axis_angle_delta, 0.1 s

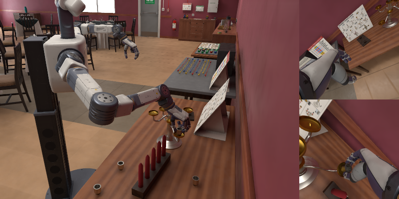R 576 -358 178, 1 0 -100, 94 -35 1, 26, tips 15 24 125, 24 65 126, 7 64 126, -10 41 66, -22 39 60. L 430 400 373, 0 0 -100, -91 42 0, 55, tips 15 -12 125, 24 -82 125, 6 -82 126, -10 -40 66, -21 -39 59. Base. Camera 223 -1291 769, 19 90 -40, 98 -20 2

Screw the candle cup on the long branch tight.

right position: -0.1 0.1 -0.1; rotation: -0.02 0.04 -1.00 10.5; gripper: 2.2; thumb: 0.0 0.2 -0.1; index: 0.0 -0.2 -0.1; middle: 0.0 -0.2 -0.1; ring: 0.0 0.0 -0.1; little: 0.0 0.0 0.0
left position: 0.0 0.0 0.0; gripper: 5.5; thumb: 0.0 0.0 0.0; ring: 0.0 0.0 0.0; little: 0.0 0.0 -0.1
base: 0.0 0.0 0.0
